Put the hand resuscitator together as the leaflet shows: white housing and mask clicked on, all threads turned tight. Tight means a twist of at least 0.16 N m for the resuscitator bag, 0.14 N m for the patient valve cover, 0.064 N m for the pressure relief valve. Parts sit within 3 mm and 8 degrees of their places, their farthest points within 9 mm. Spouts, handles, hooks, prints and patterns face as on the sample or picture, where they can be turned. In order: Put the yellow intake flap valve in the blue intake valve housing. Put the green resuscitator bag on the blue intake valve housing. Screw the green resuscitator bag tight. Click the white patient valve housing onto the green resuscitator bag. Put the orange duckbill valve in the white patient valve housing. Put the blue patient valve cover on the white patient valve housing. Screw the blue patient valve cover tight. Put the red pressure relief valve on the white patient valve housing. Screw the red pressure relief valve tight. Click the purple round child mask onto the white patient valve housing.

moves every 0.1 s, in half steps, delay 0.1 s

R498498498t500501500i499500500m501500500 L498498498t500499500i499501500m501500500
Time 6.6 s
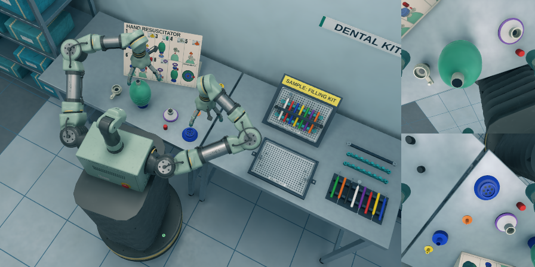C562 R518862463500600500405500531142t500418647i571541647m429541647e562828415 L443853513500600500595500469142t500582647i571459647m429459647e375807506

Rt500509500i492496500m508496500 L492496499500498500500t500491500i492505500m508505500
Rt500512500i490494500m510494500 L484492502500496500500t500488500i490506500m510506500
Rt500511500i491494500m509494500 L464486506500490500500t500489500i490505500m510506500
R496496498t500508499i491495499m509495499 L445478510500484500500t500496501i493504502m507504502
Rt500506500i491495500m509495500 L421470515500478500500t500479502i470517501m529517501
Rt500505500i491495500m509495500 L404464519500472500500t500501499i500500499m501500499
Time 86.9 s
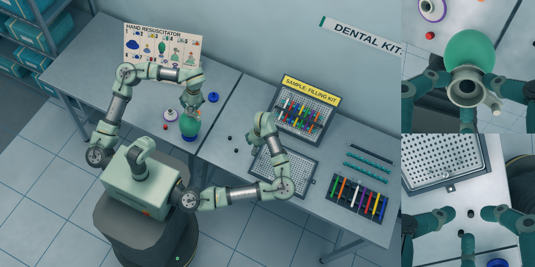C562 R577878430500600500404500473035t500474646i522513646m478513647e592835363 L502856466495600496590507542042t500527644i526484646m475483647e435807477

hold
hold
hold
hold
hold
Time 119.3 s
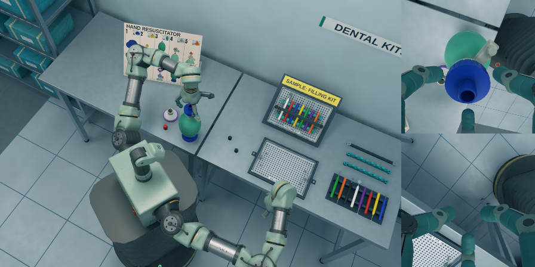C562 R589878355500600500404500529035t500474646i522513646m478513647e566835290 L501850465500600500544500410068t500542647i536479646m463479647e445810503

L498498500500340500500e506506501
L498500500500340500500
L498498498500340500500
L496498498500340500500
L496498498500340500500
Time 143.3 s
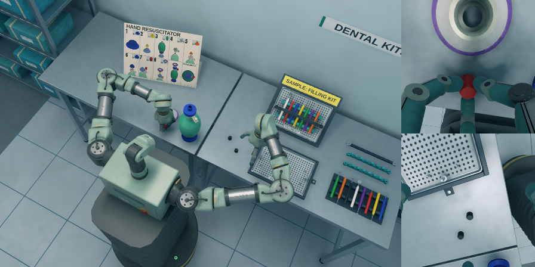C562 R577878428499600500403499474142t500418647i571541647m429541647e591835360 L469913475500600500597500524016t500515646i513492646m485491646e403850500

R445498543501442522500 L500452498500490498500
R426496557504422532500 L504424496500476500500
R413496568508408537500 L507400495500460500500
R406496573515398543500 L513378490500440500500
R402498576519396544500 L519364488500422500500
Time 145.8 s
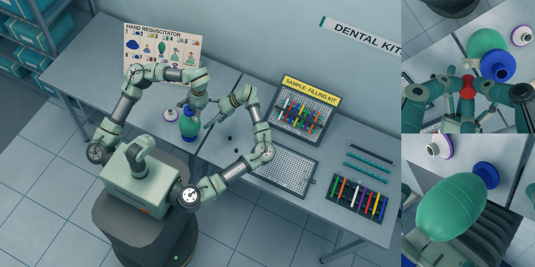C562 R525878469430571490547535419142t500418647i571541647m429541647e579849407 L509841455500600500410500543015t500515646i513492645m486491646e447808475

hold
hold
hold
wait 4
R494498499500498500500
hold
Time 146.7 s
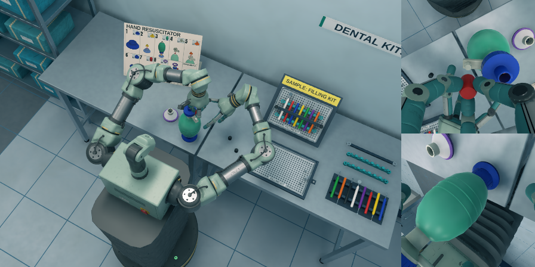C562 R524878469430571490547535419142t500418647i571541647m429541647e579849407 L509842455500600500408500539016t500515646i513492646m485491646e447810475

hold
hold
hold
R490502497
R481510496
R467526494
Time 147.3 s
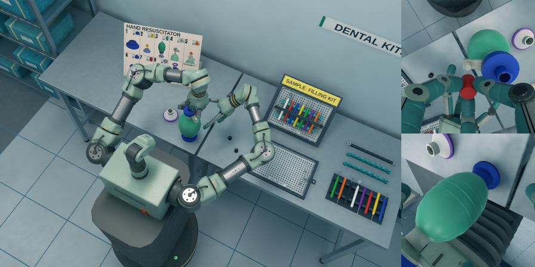C562 R524878469430571489548535420142t500418647i571541647m429541647e578849408 L509842455500600500408500539016t500515646i513492646m485491646e447809475

R455540491
R445550490
R438554489
R438554489
R443552491
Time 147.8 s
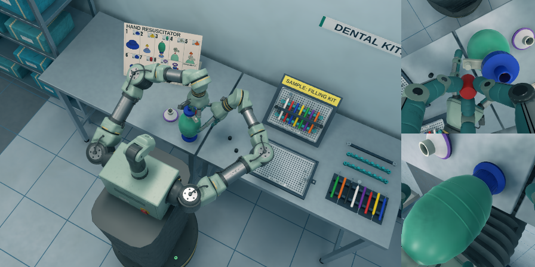C562 R515886468430571489548535420142t500418647i571541647m429541647e578854408 L509842455500600500408500539016t500515646i513492646m485491646e447809475

R451544492
R461536492
R471524493
R479516496
hold
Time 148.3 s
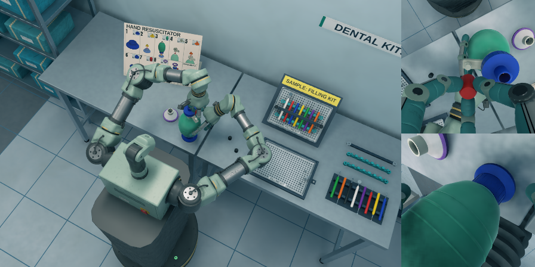C562 R507894467430571489548535420142t500418647i571541647m429541647e577861409 L509842455500600500408500539016t500515646i513492646m485491646e447809475

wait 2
Rt500504500i496498500m504498500
Rt500505500i495498500
Ri496498500m504498500
Rt500503500i496498500m504498500
Rt500503500i496498500m504498500
Ri496498500m504498500
Rt500503500i496498500m499500500
Rt500503500i496498500
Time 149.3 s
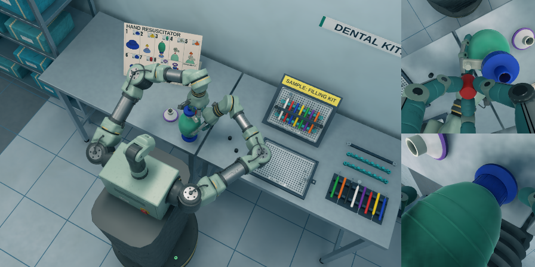C562 R506895467430571489548535420131t500426647i562536647m436537647e577862410 L509842455500600500408500539016t500515646i513492646m485491646e448809475

Ri497498500
Rt500503500i497498500
Rt500503500i496498500
Ri496498500
Ri496498500
Rt500498500i496498500
Ri496497500
Ri496497500
Ri496497500
Ri496498500
Ri496498500
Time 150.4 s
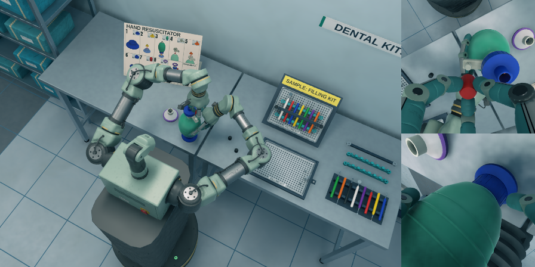C562 R507895467430571489548535420120t500429647i550529647m435537647e577862410 L509842455500600500408500539016t500515646i513492646m485491646e448809475

Ri496498500
Ri496498500
Ri496498500
Ri496497500
Ri496497500
Ri496497500
Ri496498500
Ri496498500
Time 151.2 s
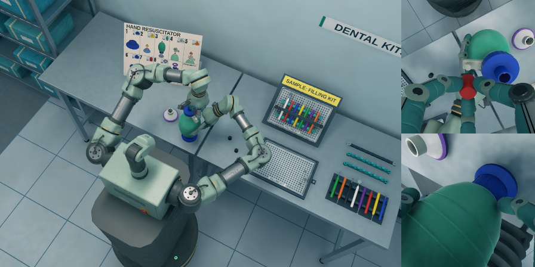C562 R507895467430571489548535420113t500429647i541523647m435537647e577862410 L509842455500600500408500539016t500515646i513492646m485491646e447809475

Ri496498500
Rt500503500i499500500m501500500
Rt500512500i491495498m510495502
Rt500518500i483490496m519489503
Rt500521500i478487493m525486503
Rm524485503
Ri479488494
Rm524484503
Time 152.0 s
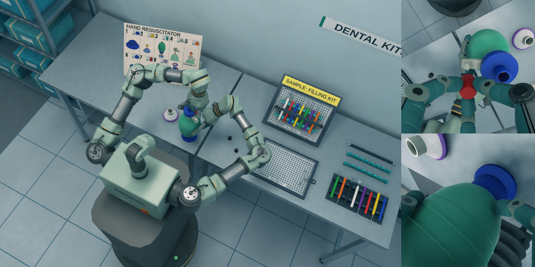C562 R507895467430571489548535420104t500435647i537521646m437537647e577862410 L509842455500600500408500539016t500515646i513492646m485491646e447809475

Lt499486493i485509491m518513488
hold
hold
L496506496502500500500
L493516493504500500500
L489526489
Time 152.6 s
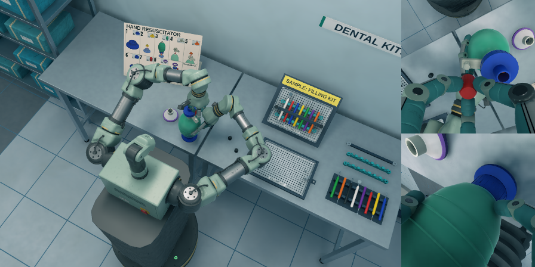C562 R507895467430571489548535420104t500435647i537521646m437537647e577862410 L509843455500600500408500539016t500515646i513492646m485491646e448810475

L488532487506500497500
Ri479490495m523483503 L489532491
L493530495
L496526496
L496524498
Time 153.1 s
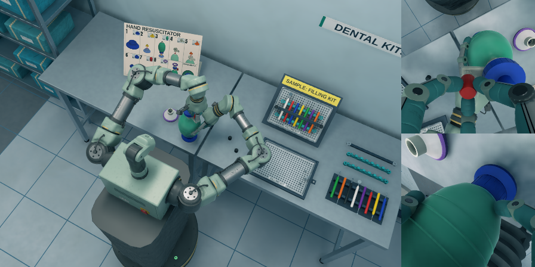C562 R507895467430571489548535420104t500435647i536522646m437537647e577862410 L508849454501600503408500540016t500515646i513492646m485491646e448814478

L496520498
L496516498500502500500
L496508498500514500500
L496504498500534500500
L496502500500570500500t499483491i482509490m520515486e494504505
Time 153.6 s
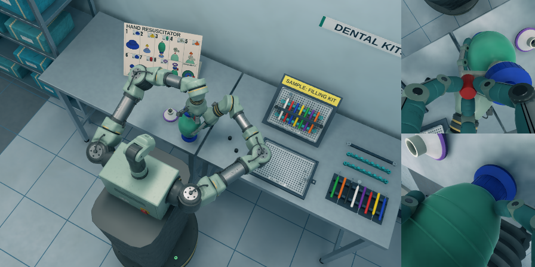C562 R507895467430571489548535420104t500435647i536522646m437537647e577862410 L508852454501600503409500542016t500515646i513492646m485491646e448817480

L496502500500604500500t499481490i480511488m523516484
L498502502500632500500t499480488i478512485m525517481
L498502502500648500500t499480488
L498502500500654500500t499480489
L498502500500658500500t499480489i478512486
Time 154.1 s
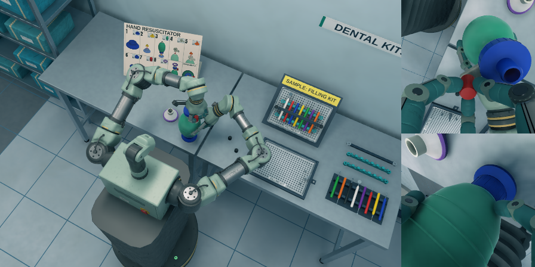C562 R507895467430571489548535420104t500435647i536522646m437537647e577862410 L508852454502600502459500591015t500515646i513492645m485492646e446815480

L498502500500658500500
L498502500500660500500e494490499
L500502500500660500500
L500502500498660500500
L500502500498660500500
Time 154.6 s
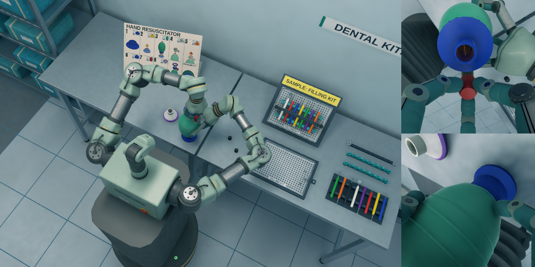C562 R507895467430571489548535420104t500435647i536522646m437537647e577862410 L508852454502600499558500582015t500515646i513492645m485492646e444812479

L500502498498660500500
Ri479491494m523484503 L500502498500660498500
L498502498500660498500t499480489i479513486
L498502498500660498500t499480489
Rm522485503 L498502496498662500500t499480489i481517486m526515481e507494491
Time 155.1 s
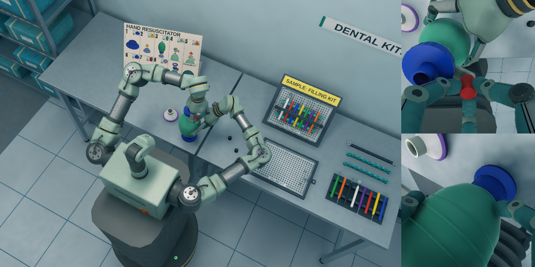C562 R507895467430571490548535419104t500435647i536523646m437537647e577862409 L508852454500600498600500493015t500515646i511490645m484493646e443808477

L500502496498662500500t499480489
Rm523484503 L498502496498662500500t499480489i481516486
L498502496500660500500t498480489m527514481
L496500496500660498500t498480489i481516486
L496502496500656500500t498480489
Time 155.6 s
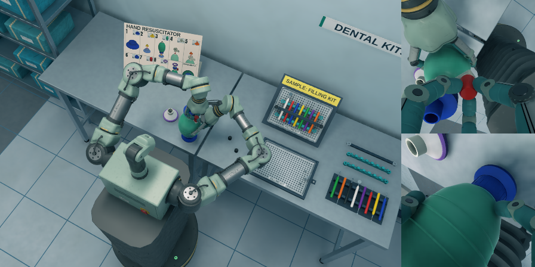C562 R507895467430571489548535420104t500435647i536522646m437537647e577862409 L509852454497600499543500410015t500515646i512491645m485493646e444805475

L496500496500648500500t498480489
L496500498500622500500t498480489
L496500498500592500500t498480489
L496500498500556500500t498480488
L496500498500530500500t498480488
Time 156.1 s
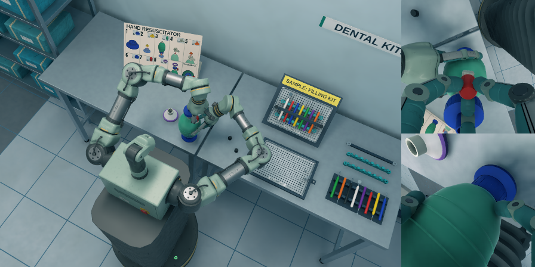C562 R507895467430571489548535420104t500435647i536522646m437537647e577862410 L508852453497600501463500407015t500515646i513493645m486491646e443803473

Lt498480489
Lt498480489
Lt498480489
Lt498480489
Lt499484492i484511490m520512487
Lt500495498i494504498m507504497
Lt500501500i501500500m499500500
Lt500502500i502499500m498499500
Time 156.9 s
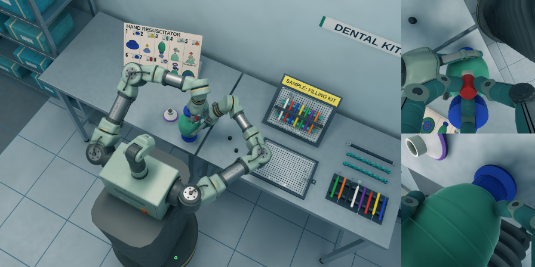C562 R507895467430571489548535420104t500435647i536522646m437537647e577862410 L508852453497600501455500411017t500516646i514492646m485491646e443803473

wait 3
L498496498
L496492498498498498500
L496486500498490496500
Rt499518501m522485503 L496478500498476496500
L496478500500444496500
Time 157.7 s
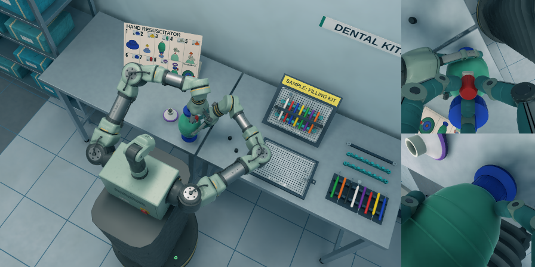C562 R507895467430571489548535420104t500435647i536522646m437537647e577862410 L508852453498600501456500410021t500518646i515491646m483490646e443802473

L496482500500412496500e500506504
L496490498500380498500t500501500i501499500e503512508
L496494500500358498500t500502500m499500500e505516509
L496496500500346500500i502499501
L496498500500342500500m499500501
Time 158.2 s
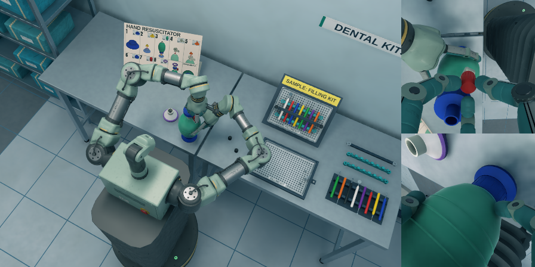C562 R506895467430571489548535420104t500436647i536523646m437538647e577862410 L508849454500600500510500400022t500519646i516491646m483490646e442803473

L496498498500340500500
L498498498500340500500t500501500
L498498498500340500500
L496498498500340500500e509516509
L496498496500340502500
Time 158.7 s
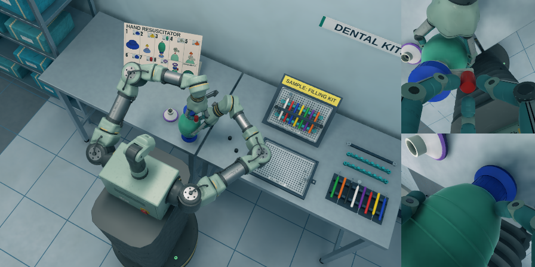C562 R506895467430571489548535420104t500436647i536523646m436538647e577862410 L508849454500600499591500459024t500520646i517490647m482490647e443805474

Rt499517501i480491495m522486503 L496498496500338502500
L496498498500338500500
L498498498502338500500
Rt499517500m524485503 L496498498502340500500e509520509
L496498498500340500500
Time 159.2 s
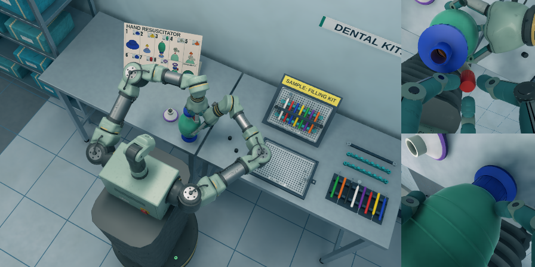C562 R506895467430571489548535420104t500436647i536523646m437538647e577862410 L508849454500600500581500559024t500521646i517490647m482490647e444807476

L496498498500340500500
Rt499516501m523485503 L498498498500340500500
Rt499516501 L498498498500340500500
Rt499516501 L498498498500340500500e515526508
Rt499517500 L496498498500342500500
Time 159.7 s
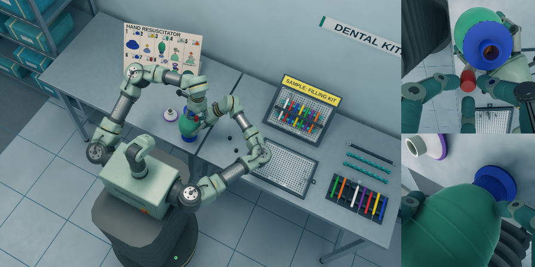C562 R506895467430571489548535420104t500436647i536523646m437538647e577862410 L508849454501600500489500599024t500521646i517490647m482490647e445810477

Rt499517500m524485503 L498500498500348500500
Rt499517500 L498506498500374500500
Rt499516500m523486503 L498510498500404500500t500497501i496502500m504502500
Rt499516500m522486503 L496514498500440500500t500496501m505503500
Rt499516501m523485503 L496512498t500495500i495502500m505503500
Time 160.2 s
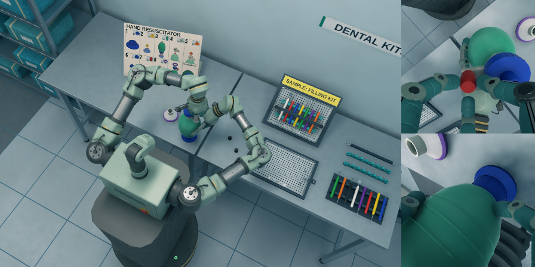C562 R507895467430571489548535420104t500436647i536523646m437538647e577862410 L508850454500600501414500551023t500520646i517490647m483490647e448815479

Rt499516501m524485503 L496508498i499500500m505503500
Rt499516501m523485503 L496506498500498500500t500494498i493504497m507504497
Rt499516500 L496504500500508500500t500487493i483510490m517510489
Rt499516500 L496504500500522500500t500480488i474515482m525515481
Rt499516500 L496502500500554500500t500479488i473515481m526516480
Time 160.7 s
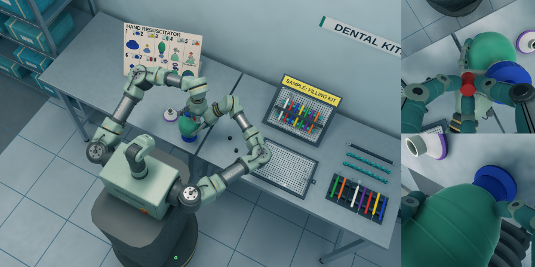C562 R506895467430571489548535420104t500436647i536523646m437538647e577862410 L508852454500600501408500539017t500517647i515492647m487492647e448817479

Rt499516500 L496502498500588500500
Rt499516501 L498500498500622500500
Rt499516501m523486503 L498500498500644500500m525515481e492486497
Rt499516501 L498500500500656500500
Rt499516500i481491495 L496500500500662500500
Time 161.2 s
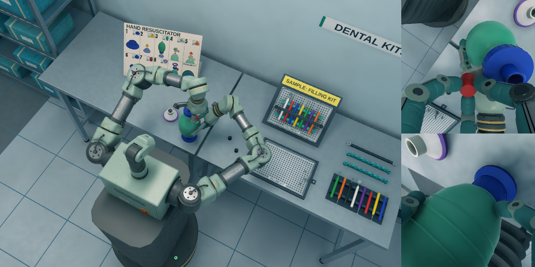C562 R506895467430571489548535420104t500436647i536523646m437538647e577862410 L508852454500600500442500581015t500516646i514492646m487492646e447814479

Rt499516500m524485503 L496500500500664500500
Rt499516500 L496500498500664500500
Rt499516500 L498500498500664498500
Rt499516500 L498500498500664498500
Rt499516501m523485503 L496500500500664498500e494492497
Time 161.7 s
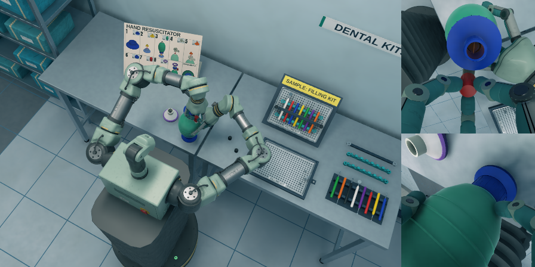C562 R506895467430571489548535420104t500436647i536523646m437538647e577862410 L508852454500600500542500591015t500516646i513492646m487492646e445810477

Rt499516501 L496500500500664500500
Rt498516501 L496500500500664500500
Rt498516501m524485503 L498500500500662500500
Rt498516501 L498500498500662500500
Rt498516500 L498500498500662500500i475516482m526515481
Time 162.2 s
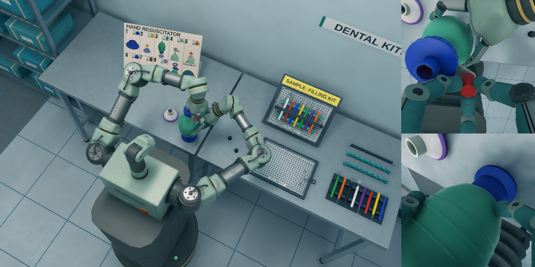C562 R507895467430571489548535420104t500436647i536523646m437538647e577862410 L508852454500600500600500506015t500516646i513492646m487492646e443807476

Rt498516500 L496500498500662500500
Rt498516500 L496500500498662500500
Rt498516501m523485503 L496500500498662500500e500500500
Rt498516501 L498500500498662498500
Rt498516501 L498500498500660498500
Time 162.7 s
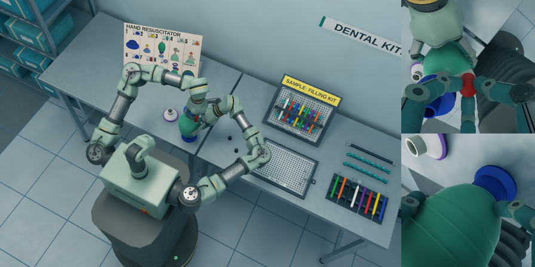C562 R506895467430571489548535420104t500436647i536523646m437538647e577862410 L508852454499600500554500416015t500516646i513492646m487492646e443805474

Rt498516501i481492496m524485503 L498500498500650498500
Rt498516501m523485503 L496500498500624500500
Rt498516500m523486503 L496500498500592500500
Rt498516500m523485503 L496500498500556500500
Rt498516500 L498500498500530500500
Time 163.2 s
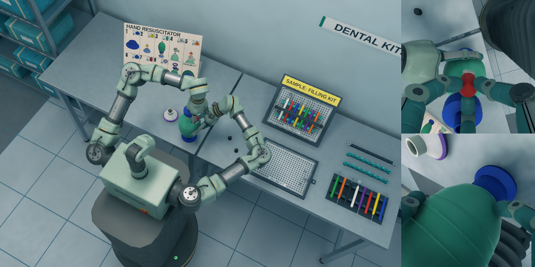C562 R506895467430571489548535420104t500436647i536523647m437538647e577862410 L508852454499600500466500406015t500516646i513492646m487492646e442804474

Rt498516500
Rt498516500m522486503
Rt498516500
Rt498516500
Rt498516500m523485503 Lt500485493i481512488m520511487
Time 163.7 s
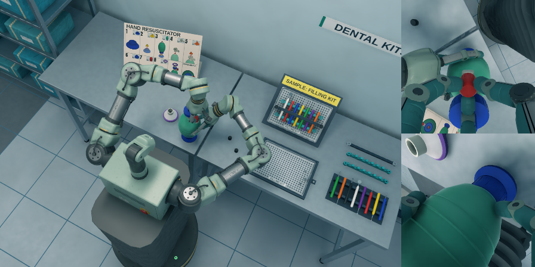C562 R507895467430571489548535420104t500436647i536523647m437539647e577862410 L508852454499600500454500411016t500516646i514492646m486492646e442803474

Rt498515500 Lt500495498i493504497m507504497
Rt498515500 Lt500501500i501500500m499500500
Rt498516500 Lt500502500i502499500m498499500
Rt498516501 L496500500t500502500i502499500m498499500
Rt498516501
Rt498516501
Rt498516501 Lm499499500
Rt498516500m524485503
Rt498516500 L498496498
Rt498516500 L498492498500498498500
Rt498516501 L498484498500488498500m499498500
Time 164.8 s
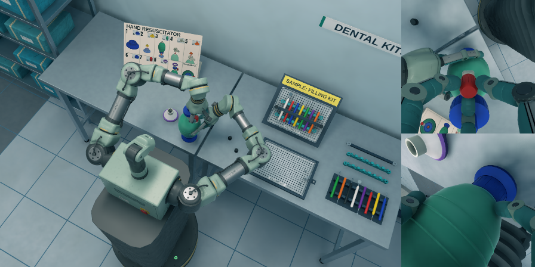C562 R506895467430571489548535420104t500436647i536523647m437538647e577862410 L508852454499600500454500411021t500519646i516490646m484491646e442803474

Rt498516501m523486503 L496480498500470500500
Rt498516500 L496480498500436500500
Rt498516500 L496484498500404500500m498500500
Rt498516500 L496490498500374500500i501500500m499500500
Rt498515500 L496494498500356500500t500501500e505512507
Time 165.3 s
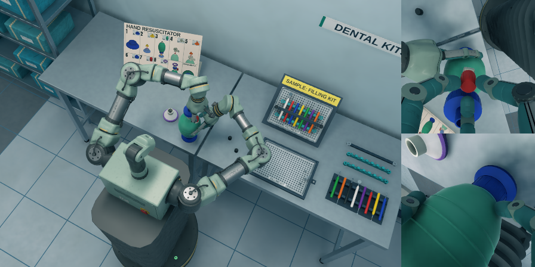C562 R507895467430571489548535420104t500436647i536523647m437539647e577862410 L508850454499600500478500402022t500519646i516490646m483490646e442802473

Rt498515500 L496496498500346500500i501499500
Rt498515500 L498498498500342500500
Rt498515500m523485503 L498498498500342500500
Rt498515501 L498498498500342500500i501500500
Rt498515501i481492495 L496498498502342500500
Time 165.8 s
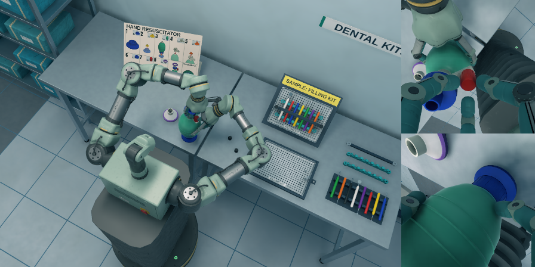C562 R507895467430571489548535420104t500436647i536523647m437539647e577862410 L508849454499600499569500428024t500520646i517490646m483490647e443803474

Rt498515501 L496498498502340500500e505516509
Rt498516500 L496498498502340500500
Rt498516500 L496498498500340500500
Rt498516500 L498498498500340500500
Rt498515500m522486503 L496498498500340500500
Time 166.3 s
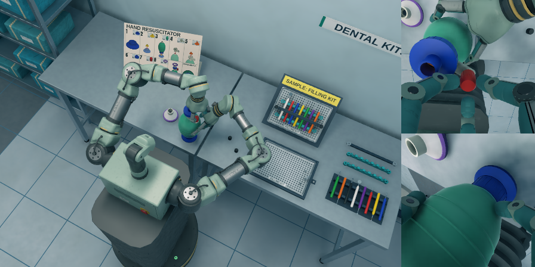C562 R507895467430571489548535420104t500436647i536523647m437538647e577862410 L508849454500600500597500523025t500520646i518490646m483490647e443806475

Rt498515500 L498498498500340500500
Rt498515500m523486503 L496498498500342500500e509520509
Rt498515501m523485503 L496498498500342500500
Rt498515501 L496498498500342500500
Rt498515501 L498498498500340500500
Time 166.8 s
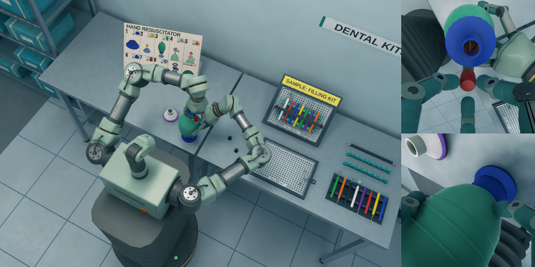C562 R507895467430571489548535420104t500436647i536523647m437538647e577862410 L508849454500600500529500596025t500520646i518490646m483490647e444808476

Rt498516501 L498498498500340500500e515524508
Rt498516500 L498498498500344500500
Rt498516500 L496500498500352500500
Rt498515500m523486503 L496506498500376500500
Rt498515500m522486503 L496512498500406500500t500496500i497502500m503502500
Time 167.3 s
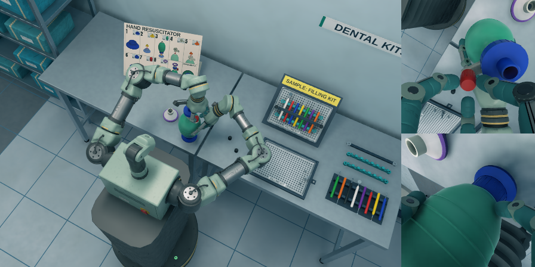C562 R507895467430571489548535420104t500436647i536523647m437538647e577862410 L508849454500600500433500574025t500520646i518490646m483490647e446812478

Rt498515500m523486503 L498514498500440500500t500495500i496502500m504503500
Rt498515501 L498512498i496502500
Rt498515501 Lt500495500i496502500m504503500
Rt498515501 L496504498500498500500t500497499i495503498m505503498
Rt498515500i481493495 L496504498500508500500t500495497i493504496m507504496
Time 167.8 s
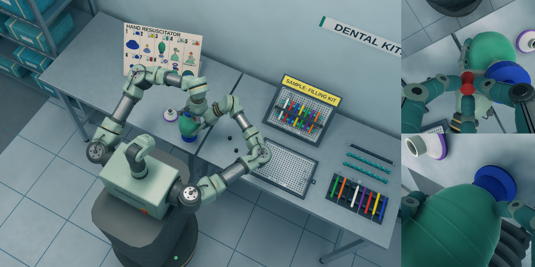C562 R507895467430571489548535420104t500436647i536523647m437539647e577862410 L508851454500600500408500539017t500516647i515491647m486492647e447815479

Rt498515500m523485503 L496504500500522500500
Rt498515500 L496504500500554500500
Rt498515500m522485503 L496502500500588500500
Rt498515500m522486503 L498502500500622500500e494490497
Rt498515500 L498502498500644500500
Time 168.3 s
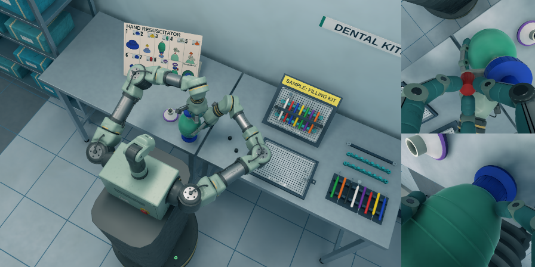C562 R507895467430571489548535420104t500436647i536523647m437539647e577862410 L508851454500600500418500557016t500515646i514492646m486492646e447814479

Rt498515501m523485503 L498502498500658500500
Rt498515501 L496502498500662500500
Rt498515500 L496502500500664500500
Rt498515500 L496502500500664500500
Rt498515500 L496502500500666500500e494490497
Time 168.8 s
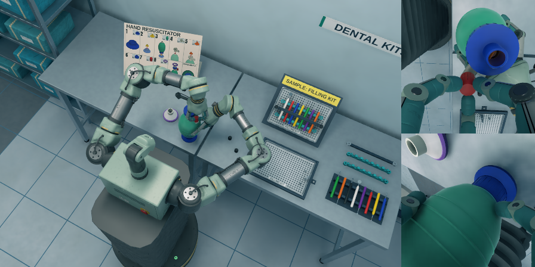C562 R507895467430571489548535420104t500436647i536524647m437539647e577862410 L508852454500600500500500600016t500515646i514492646m486492646e445811478

Rt498515501 L496502500500666500500
Rt498515501 L496502500500666500500
Rt498515501 L496502500500664500500
Rt498515500 L498502498500664500500
Rt498515500 L496502498498664500500
